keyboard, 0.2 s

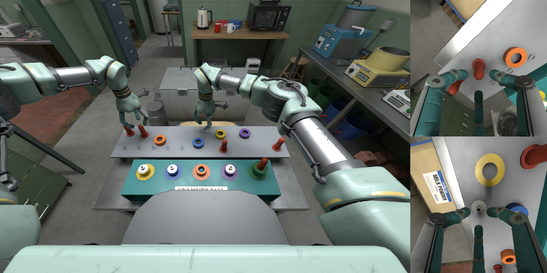R 2 486 493, 0 100 0, -65 0 -76, 36, tips 0 -26 147, 23 13 146, -22 13 146. L -316 453 464, 0 100 0, 98 0 -18, 46, tips 0 31 146, 26 -15 146, -27 -16 147. Base. Head 0 50. Camera 619, 0 77 64, 100 0 0

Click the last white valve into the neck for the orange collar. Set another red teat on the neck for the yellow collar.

R> f12 x8 thumb 0 5 0 index -4 -2 1 middle 4 -2 1 L> f17 x8 thumb 0 -4 0 index -5 3 0 middle 4 3 0
